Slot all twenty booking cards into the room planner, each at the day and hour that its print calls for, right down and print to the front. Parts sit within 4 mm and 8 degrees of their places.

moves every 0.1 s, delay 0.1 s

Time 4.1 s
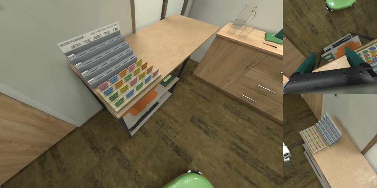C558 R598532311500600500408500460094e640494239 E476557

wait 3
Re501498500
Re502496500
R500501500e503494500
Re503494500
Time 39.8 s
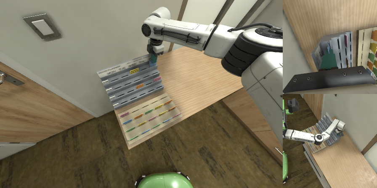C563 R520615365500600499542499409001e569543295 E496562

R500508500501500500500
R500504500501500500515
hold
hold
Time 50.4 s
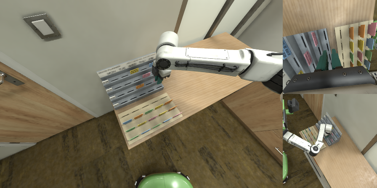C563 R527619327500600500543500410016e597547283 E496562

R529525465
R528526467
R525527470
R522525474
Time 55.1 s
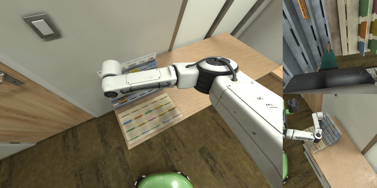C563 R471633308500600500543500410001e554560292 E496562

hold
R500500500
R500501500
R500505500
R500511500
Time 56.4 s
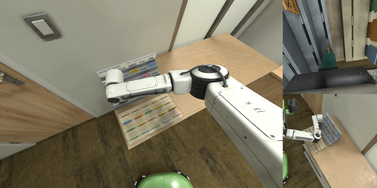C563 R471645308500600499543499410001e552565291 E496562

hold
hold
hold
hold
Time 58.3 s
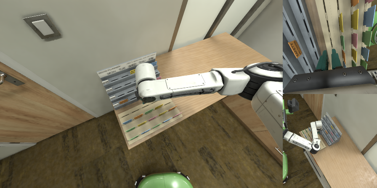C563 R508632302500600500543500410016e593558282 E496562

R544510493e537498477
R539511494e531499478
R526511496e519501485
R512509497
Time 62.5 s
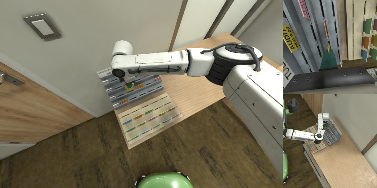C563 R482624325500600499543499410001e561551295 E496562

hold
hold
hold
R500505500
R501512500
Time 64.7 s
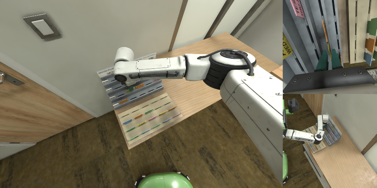C563 R483629324500600500543500410016e561555294 E496562

R526480471e535490496
R531493465e538496492
R534504462
R533509462
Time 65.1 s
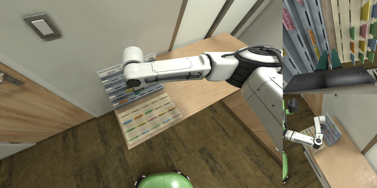C563 R496623309500600500543500410016e579552290 E496562

R532515464
R530520466
R526525470
R520527477
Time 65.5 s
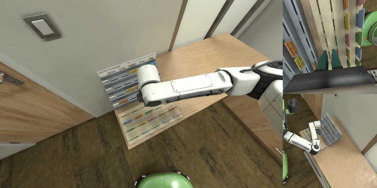C563 R509631295500600500543500410016e592558282 E496562

R511522486
R505515495e502505496
R501508499
hold
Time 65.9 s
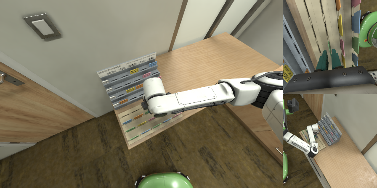C563 R512638291500600500543500410016e595562279 E496562

hold
hold
R500508500
R501516500
R501517500
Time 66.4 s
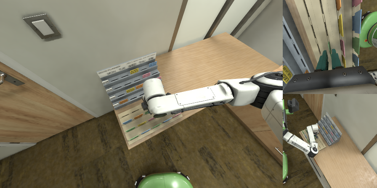C563 R511641291500600499543500410016e594563279 E496562

R500512500501499500500
R499506500
hold
hold
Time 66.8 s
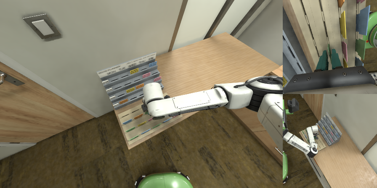C563 R511645291500600500543500410016e594565278 E496562

R501500500500500500484
hold
R500499500
hold
hold
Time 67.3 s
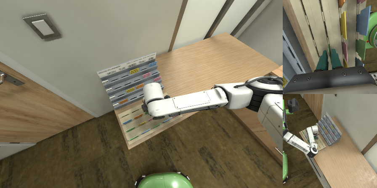C563 R512645291500600500543500410016e594565278 E496562

hold
hold
hold
R500484500
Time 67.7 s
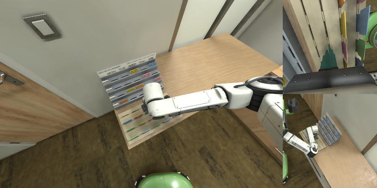C563 R512645291500600500543500410001e594565278 E496562

R499467500
R496457503
R491455506
R483457512e486475517
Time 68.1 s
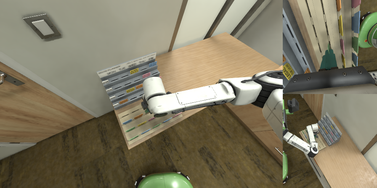C563 R511634292500600501543501410001e595560280 E496562

R476462517e478476520
R469469522
R465476524
R461483526
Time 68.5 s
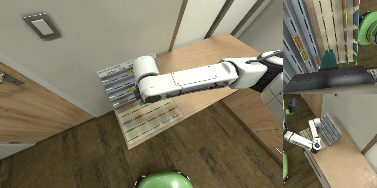C563 R499616300500600500543500410001e582549290 E496562

R460488528
R460493528
R460496528e456493510
R460499529e456495507
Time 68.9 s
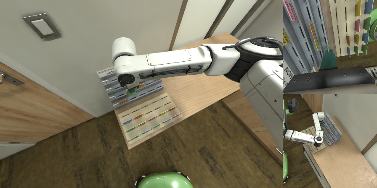C563 R485612310500600500543500410001e569547294 E496562

R460502528e456498504
R463505526e456500502
R468507522e461499500
R480508515e476503498
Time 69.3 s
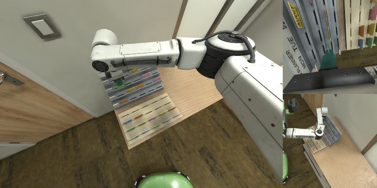C563 R468612322500600500543499410001e550545297 E496562

R491508507e490504498
R498505502
hold
hold
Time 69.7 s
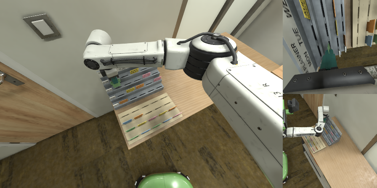C563 R462615326500600500543500410001e543546296 E496562

hold
hold
R501506500
R501512500500501500500
R501520499
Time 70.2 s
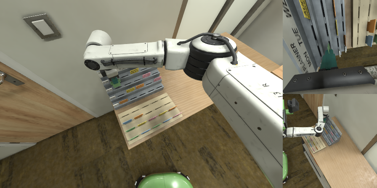C563 R463617326500600500543500410001e543548296 E496562

R500524499
R500522500
R500515500
R500508500
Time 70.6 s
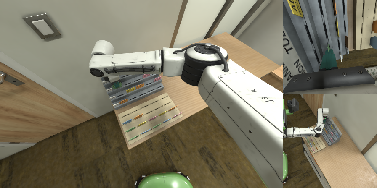C563 R463625326500600500543500410001e542552295 E496562

R500504500500500500515
hold
hold
hold
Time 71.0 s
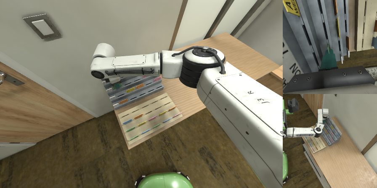C563 R463628326500600500543500410004e541554294 E496562

hold
hold
hold
hold
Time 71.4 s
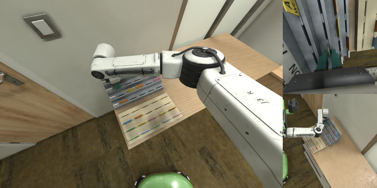C563 R463628326500600500543500410016e541554294 E496562

hold
hold
R500486500
R501472498e506483505
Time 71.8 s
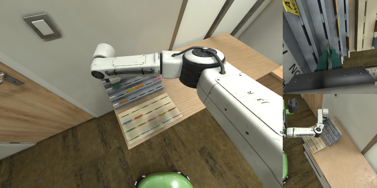C563 R463627326500600500543500410016e542553295 E496562

R508465490e517480506
R516468480e526485505
R523482470e533494502
R528499463e537504498
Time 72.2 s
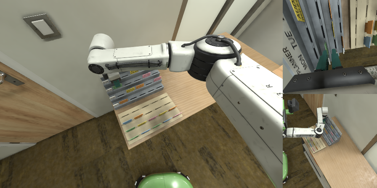C563 R466615322500600501543501410016e548547296 E496562

R530512461e536512495
R530518462e533515493
R528522462e531515492
R528524463
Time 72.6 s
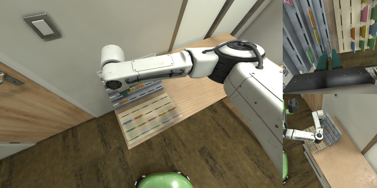C563 R479619305500600501543501410016e566552294 E496562

R527526465
R526527466
R523526468
R520524473
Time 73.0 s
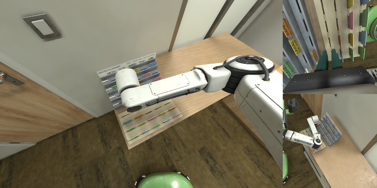C563 R491630290500600500543500410016e577560288 E496562

R513520483
R507514492
R502507497
hold
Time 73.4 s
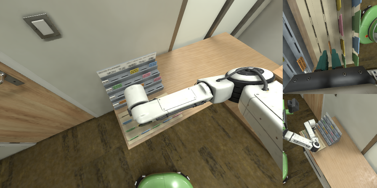C563 R495637283500600500543500410016e580564286 E496562

hold
R500508500
R500516501
R500517500
